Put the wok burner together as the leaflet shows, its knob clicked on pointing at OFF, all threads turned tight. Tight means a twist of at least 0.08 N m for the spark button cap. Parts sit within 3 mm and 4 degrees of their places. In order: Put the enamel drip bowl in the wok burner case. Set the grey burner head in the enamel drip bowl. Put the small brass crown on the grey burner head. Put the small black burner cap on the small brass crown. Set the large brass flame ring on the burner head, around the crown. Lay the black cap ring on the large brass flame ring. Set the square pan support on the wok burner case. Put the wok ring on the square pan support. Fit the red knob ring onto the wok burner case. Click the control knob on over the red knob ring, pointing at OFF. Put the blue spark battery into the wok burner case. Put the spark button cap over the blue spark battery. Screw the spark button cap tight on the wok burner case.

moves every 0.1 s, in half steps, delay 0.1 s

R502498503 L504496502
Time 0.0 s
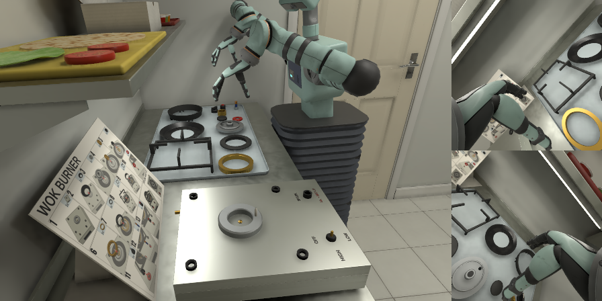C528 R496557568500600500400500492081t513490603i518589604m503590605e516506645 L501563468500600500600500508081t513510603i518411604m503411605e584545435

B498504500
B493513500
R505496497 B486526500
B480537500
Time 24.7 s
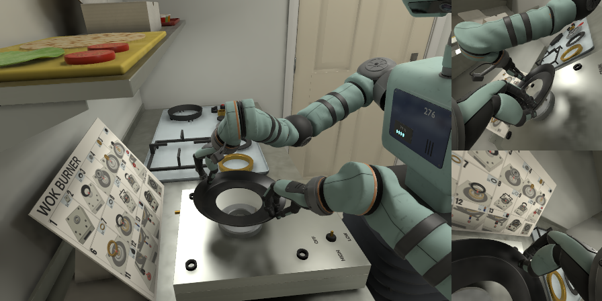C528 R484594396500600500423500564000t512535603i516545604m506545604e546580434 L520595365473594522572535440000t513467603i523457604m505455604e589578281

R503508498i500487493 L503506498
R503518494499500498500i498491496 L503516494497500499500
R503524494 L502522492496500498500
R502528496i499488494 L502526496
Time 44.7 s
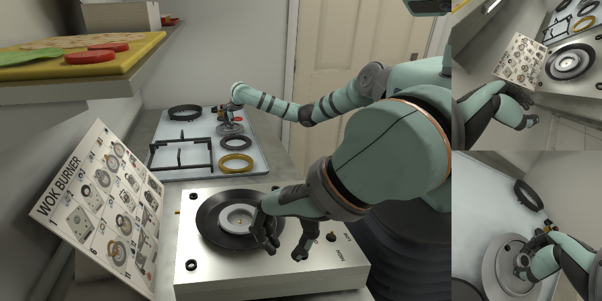C528 R498624552500600500458500591024t513521604i521557605m504557605e578600514 L514568317501600500586499449018t512476604i519446606m506446605e596546274

R502494499
hold
R502490499
R503484501
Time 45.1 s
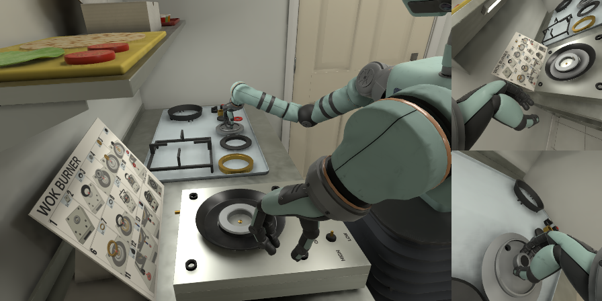C528 R498623552500600500458500591024t513521604i520557606m504557605e578600514 L514568317501600500586499449018t512476604i519446606m506446605e596546274

R503476501
R502464496501498502500
R502444492e490486506
R503434473502488499500
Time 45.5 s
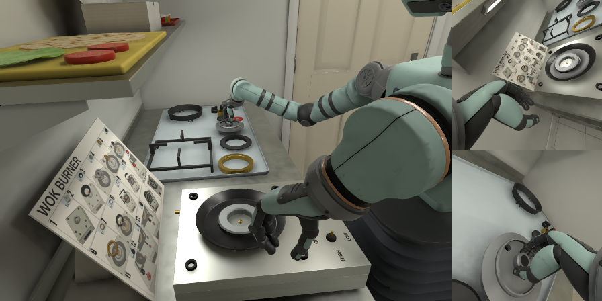C528 R498616552499600500457500590024t513521604i520557606m504557605e577599515 L514568318501600499586499449018t512476604i519446606m506446605e596546274

R504436440502472499500
R505448409500458500500
R505466386499446498500
R506478374499440498500e508524482
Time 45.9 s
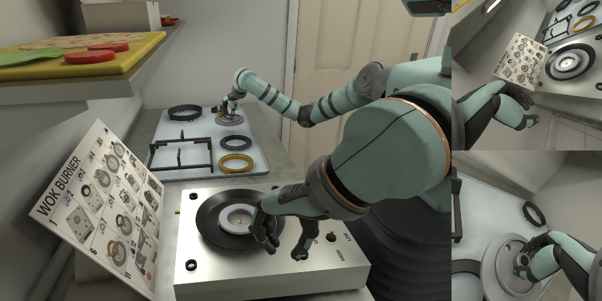C528 R498606534500600501432499573024t513521604i520557606m504557605e577602512 L514568317501600499586499449018t512476604i519446606m506446605e596546274

R506482371499438498500
R507482369499438498500
R505482370497438499500
R505484370497438499500
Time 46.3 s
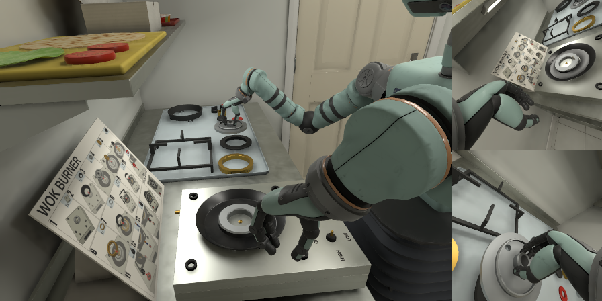C528 R499603505500600501406500535024t513521604i520557606m504557605e577606508 L514568317501600499586499449018t512476604i519446606m506446605e596546274

R505484370499438498500
R507482369499438498500
R507482369497438499500e467500466
R505482370497436499500e461500458
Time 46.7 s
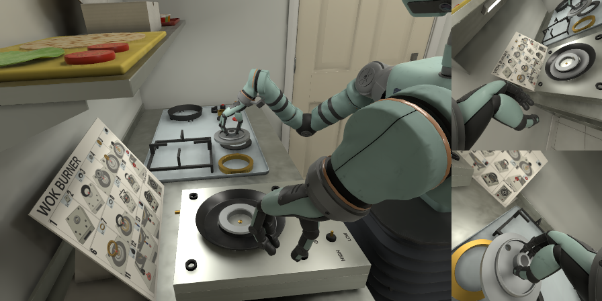C528 R500601477500600501401500489024t513521604i520557606m504557605e572606503 L514568317501600499586499450018t512476604i519446606m506446605e596546274

R505480370497436499500e458494455
R507480369498438501500e455492450
R508482370498438501500e452490445
R506482371499438498500e451486436
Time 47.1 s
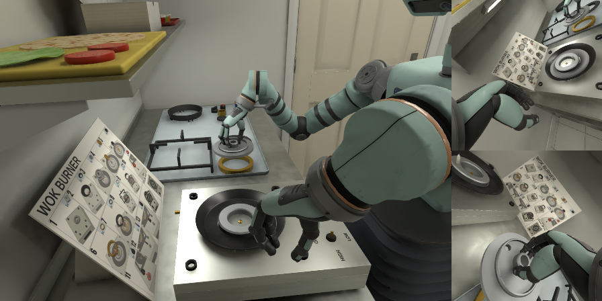C528 R501598449500600501417500445024t513521604i520557606m504557605e562605492 L514568317501600500586499449018t512476604i519446606m506446605e596546274

R505482370499438498500e451482427
R507480369497436499500e454480420
R508482370497436499500t502532486i497481493m501484492e457476414
R508480370498438501500e460470408
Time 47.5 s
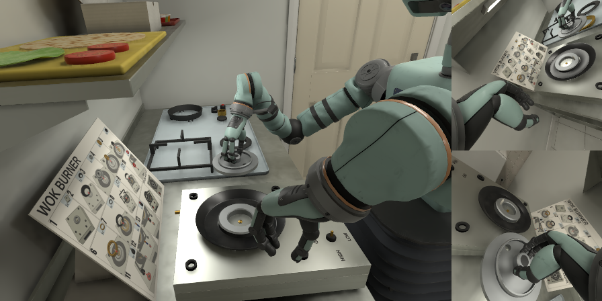C528 R502595420500600501451501413024t513521604i520557606m504557605e552600475 L514568317501600500586499450018t512476604i519446606m506446605e596546274

R508480370498438501500e466464402
R508482375497440499500e468452412
R508482387498446501500e466438434
R508484403498454501500e467434452
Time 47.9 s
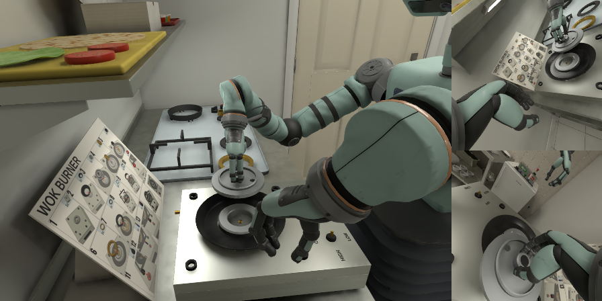C528 R503592393500600502493502400024t512521604i520557605m506558605e544589458 L514569317501600500586499450018t512476604i519446606m506446605e597546274

R506486423498462501500e475438461
R505490444498472501500e484448468
R506494462497480499500e489462477
R505496476497488499500e492474486
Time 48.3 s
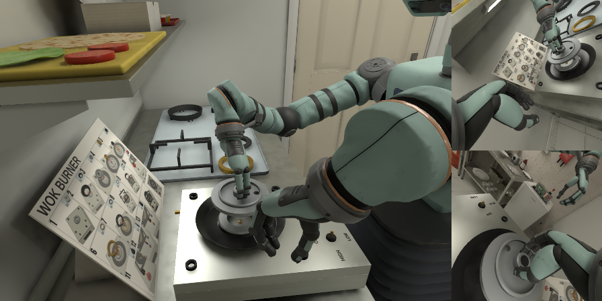C528 R503591379500600501516501401024t512521604i520557605m506558605e540578451 L514568317501600500586499449018t512476604i519446606m506446605e596546274

R503496489498494501500e494482494
Re497488499
hold
hold
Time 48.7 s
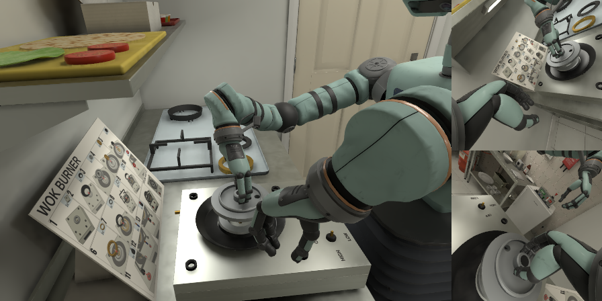C528 R503592378500600501519501402024t512521604i520557605m506558605e539576451 L514568317501600500586499449018t512476604i519446606m506446605e597546274

R503494501
Rt504532487m499484493
hold
hold
hold
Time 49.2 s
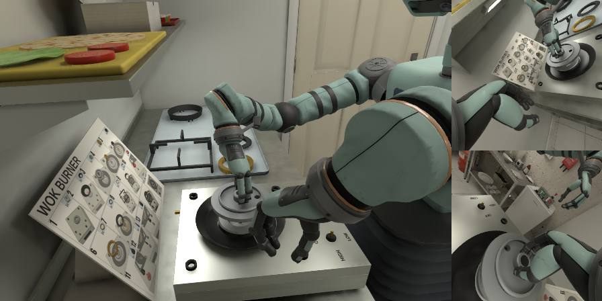C528 R503592377500600501519501402024t512521604i520557605m505558605e539576451 L514569317501600500586499449018t512476604i519446606m506446605e597546274

hold
R504494507
hold
hold
hold
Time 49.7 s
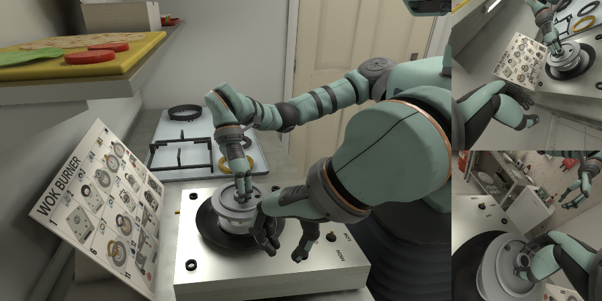C528 R503592378500600501519501402024t512521604i520557605m505558605e539576451 L514568317501600500586499449018t512476604i519446606m506446605e597546274

R501504506
R501514509498500501500
R501514509
R501510506
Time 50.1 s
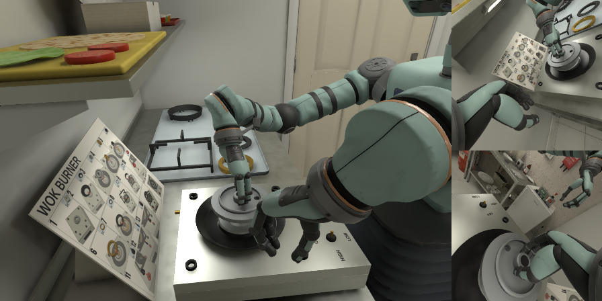C528 R503594379500600500519500402024t512521604i520557605m505558605e540578452 L514569317501600500586499449018t512476604i519446606m506446605e596546274

Rt505532486
R504498502
hold
hold
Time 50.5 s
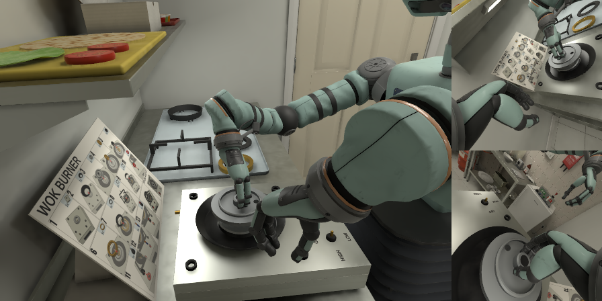C528 R503596379500600500519500402024t513521604i520557605m505557605e540579452 L514568317501600500586499449018t512476604i519446606m506446605e597546274

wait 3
R503494501
R502496499497498499500
R502496499
R503496501
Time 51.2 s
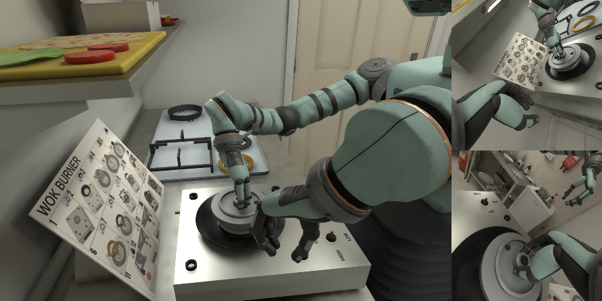C528 R503596379500600499520499402024t513521604i520557605m505557605e540579452 L514568317501600500586499449018t512476604i519446606m506446605e597546274

R503498501
R503504501
R502506503
R502504503e498498504
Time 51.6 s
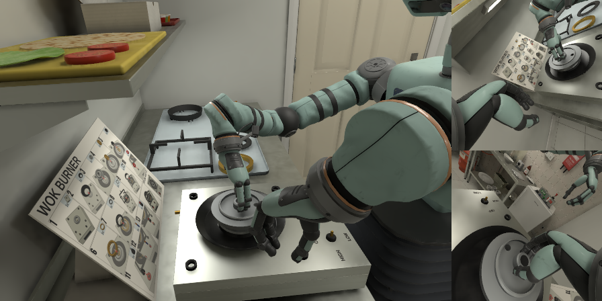C528 R503598378500600499520499402024t513521604i520557605m505557605e541580452 L514568317501600500586499449018t512476604i519446606m506446605e597546274

R504504502e497496506
R504504502e499498503
R502504503e500498500
R502506503
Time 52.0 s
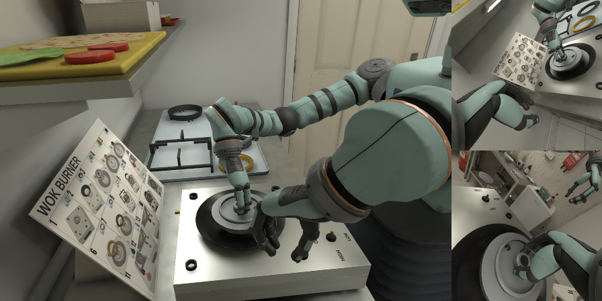C528 R503600378500600499520499402024t513521604i520557605m505557605e541580453 L514568317501600500586499449018t512476604i519446606m506446605e597546274

R504506502
R504506502
R504504502
R502500503
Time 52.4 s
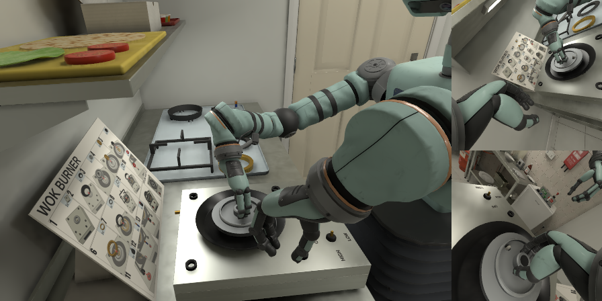C528 R503603378500600499520499402024t513521604i520557605m505557605e541582453 L514569317501600500586499449018t512476604i519446606m506446605e596546274

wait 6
R503498501t501522493i498487496m500489496
R503496501t500505499i499497499m500497499
Rt500499500i500501500m500501500
Rt500499500i500502500m500502500
Rt500499500i500502500m500502500
